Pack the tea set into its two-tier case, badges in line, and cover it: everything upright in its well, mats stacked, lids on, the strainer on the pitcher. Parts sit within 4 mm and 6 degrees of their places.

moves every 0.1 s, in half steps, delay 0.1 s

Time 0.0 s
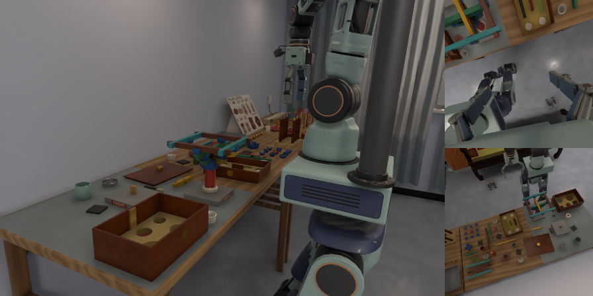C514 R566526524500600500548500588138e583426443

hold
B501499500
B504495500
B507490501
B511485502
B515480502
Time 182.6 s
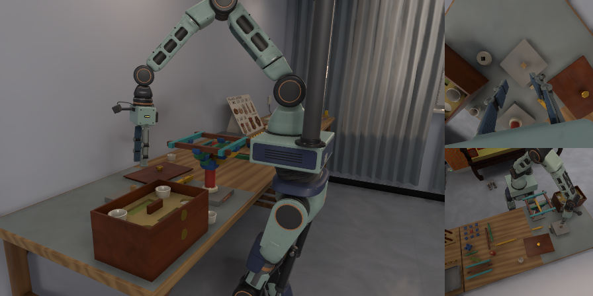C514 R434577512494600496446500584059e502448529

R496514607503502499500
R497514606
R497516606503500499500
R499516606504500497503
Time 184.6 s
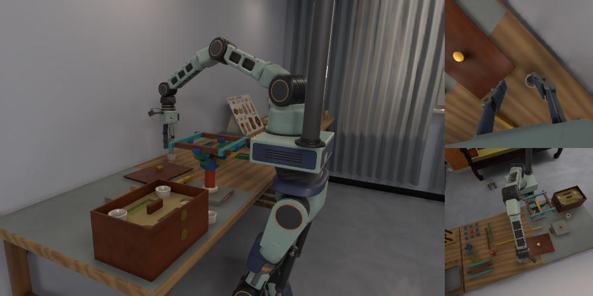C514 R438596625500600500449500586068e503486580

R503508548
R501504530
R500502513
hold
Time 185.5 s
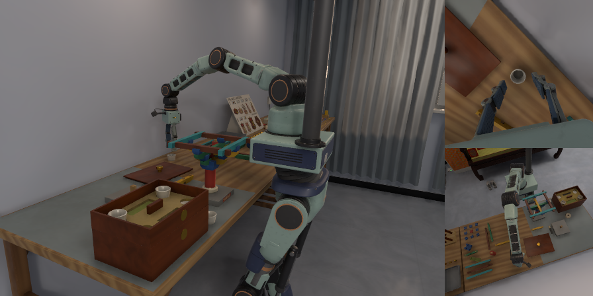C514 R439598633500600501449499586068e502492583

R502548496
R500536500
R500520500500500500500
hold
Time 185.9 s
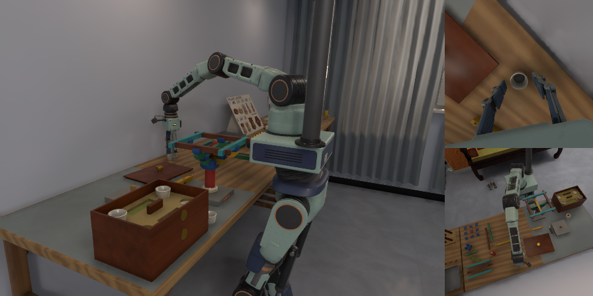C514 R439606632500600501449499586068e501497583

hold
R500500500500500500460
R500500500500500500460
R500500500500500500460
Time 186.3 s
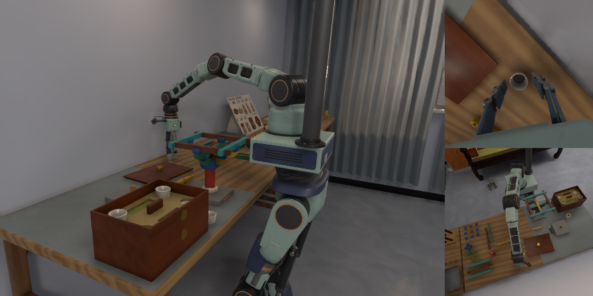C514 R439606632500600501449500586057e501497583

R500500500500500500460
R500500500500500500460
R500500500500500500490
R500500500500500500490
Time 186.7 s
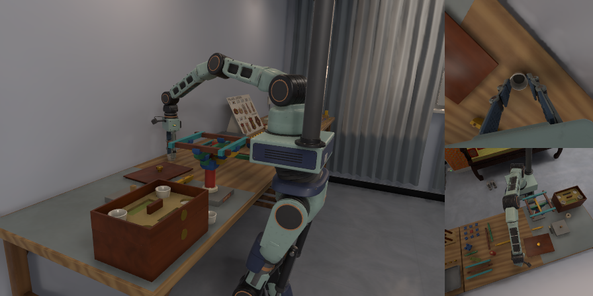C514 R439606632500600501449499586043e501497583

R500500500500500500490
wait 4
R502480496
R501458489
R499448466
R499456437
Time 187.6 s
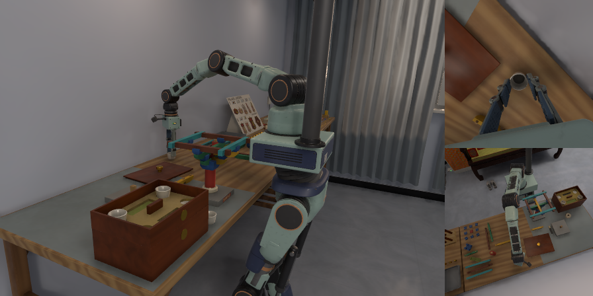C514 R439600631500600501449499586043e503490582

R498458414
R499460402
R500466395
R502470396
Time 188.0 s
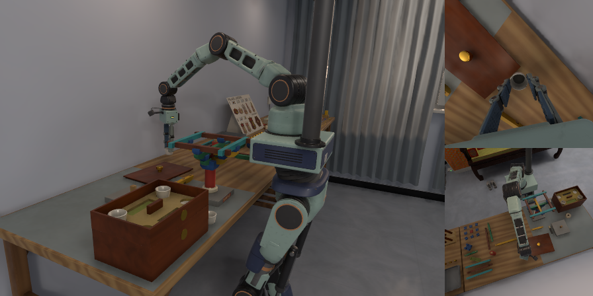C514 R439592612500600502449499586043e503472572

R502474396
R501474394
R500476395
R500478395
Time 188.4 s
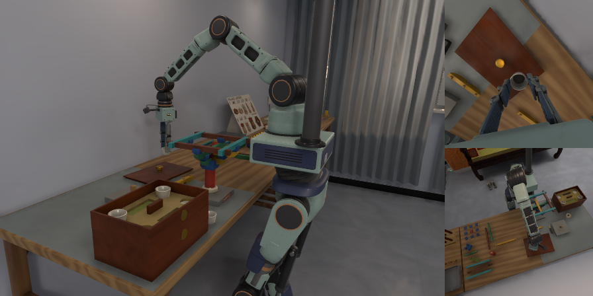C514 R439586589500600501449499586043e504460561

R501478394
R504478393
R505480395
R505482394
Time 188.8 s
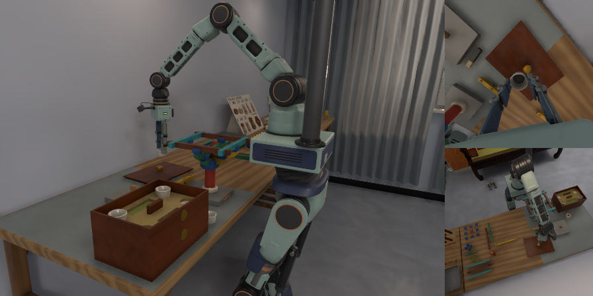C514 R440581563500600501449499586043e504452549

R505482395
R505482394
R506482392
R507484394
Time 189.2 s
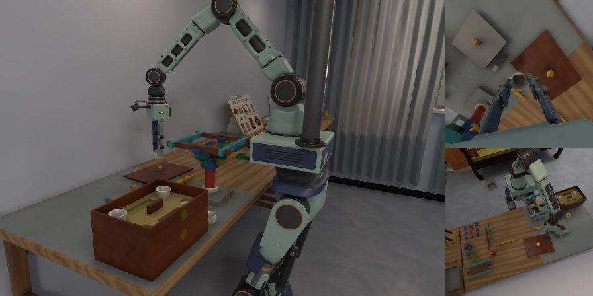C514 R441577542500600501449499586043e505447538

R509484395
R510484393
R511484392
R513486393
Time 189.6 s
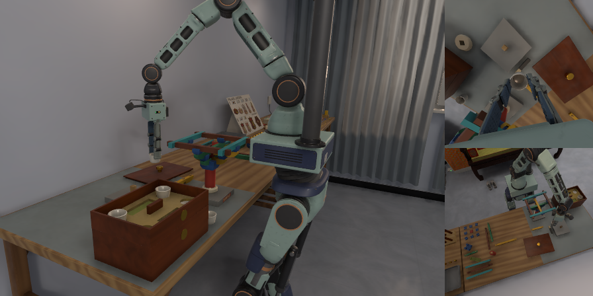C514 R443574519500600501449499586043e507444527

R513486391
R514488393
R513488395
R513488395
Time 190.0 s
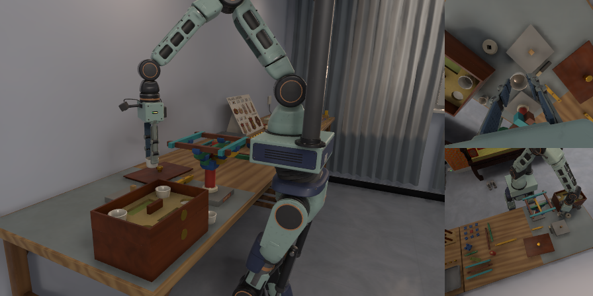C514 R446571495500600501449499586043e507443517

R516490394
R517490393
R516490394
R519492393
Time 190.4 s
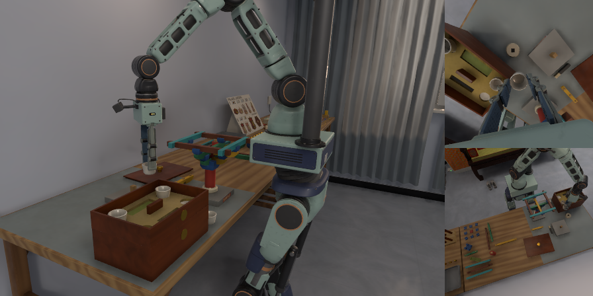C514 R449569472500600501449499586043e507443506

R519494393
R520494392
R521496394
R521498394
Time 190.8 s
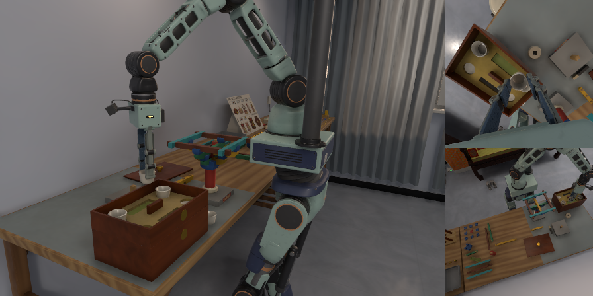C514 R454567449500600501449499586043e506447495

R521500394
R521504394
R519510402
R518516413
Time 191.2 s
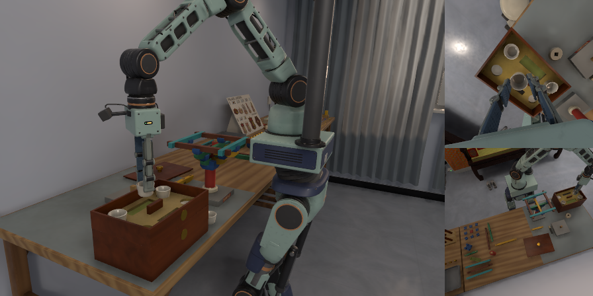C514 R458568426500600501449499586043e505453483

R513526437
R509536460
R503540481
R501536494
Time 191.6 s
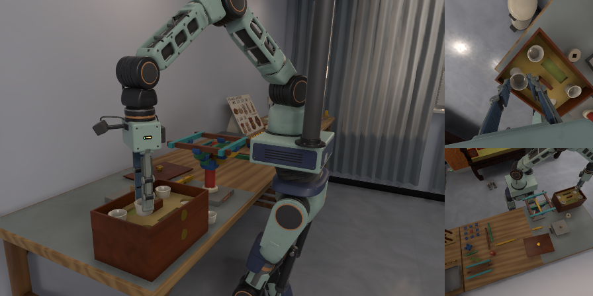C514 R461575414500600501449499586043e503460475

R500520500
hold
hold
R500500500
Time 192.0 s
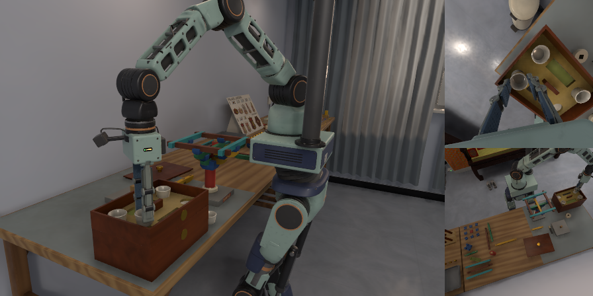C514 R461578414500600501449500586043e503461475

R500502500
R501510498
R502518496
R502518496
R501514498
